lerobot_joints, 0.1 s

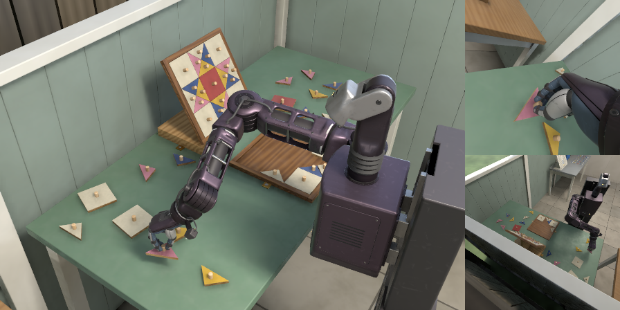R joints 97 7 -109 104 52 -69 94, 475 116 70, 1 0 -100, 96 28 1, 4, tips 13 30 104, 21 47 105, 5 47 105, -8 33 52, -18 33 46. Torso joints 593. Base. Camera -9 779 1011, 32 -71 -63, -91 -41 1
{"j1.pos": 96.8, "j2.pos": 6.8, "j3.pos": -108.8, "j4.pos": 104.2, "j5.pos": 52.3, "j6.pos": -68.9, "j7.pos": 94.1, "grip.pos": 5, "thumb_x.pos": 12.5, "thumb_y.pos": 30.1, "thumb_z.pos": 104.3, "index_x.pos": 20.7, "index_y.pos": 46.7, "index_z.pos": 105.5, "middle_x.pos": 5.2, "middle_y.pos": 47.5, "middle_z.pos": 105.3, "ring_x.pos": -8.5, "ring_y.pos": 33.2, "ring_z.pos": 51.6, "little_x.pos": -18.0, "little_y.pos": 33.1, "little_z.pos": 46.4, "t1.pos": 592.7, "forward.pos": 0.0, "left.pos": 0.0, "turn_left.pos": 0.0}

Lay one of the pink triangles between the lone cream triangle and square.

{"j1.pos": 99.1, "j2.pos": 18.6, "j3.pos": -110.6, "j4.pos": 116.4, "j5.pos": 50.4, "j6.pos": -64.2, "j7.pos": 88.6, "grip.pos": 0, "thumb_x.pos": 13.3, "thumb_y.pos": 37.1, "thumb_z.pos": 102.1, "index_x.pos": 19.6, "index_y.pos": 43.1, "index_z.pos": 104.1, "middle_x.pos": 5.1, "middle_y.pos": 44.6, "middle_z.pos": 103.7, "ring_x.pos": -8.5, "ring_y.pos": 34.3, "ring_z.pos": 49.9, "little_x.pos": -18.0, "little_y.pos": 34.1, "little_z.pos": 45.6, "t1.pos": 591.6, "forward.pos": -0.1, "left.pos": 0.0, "turn_left.pos": 0.0}
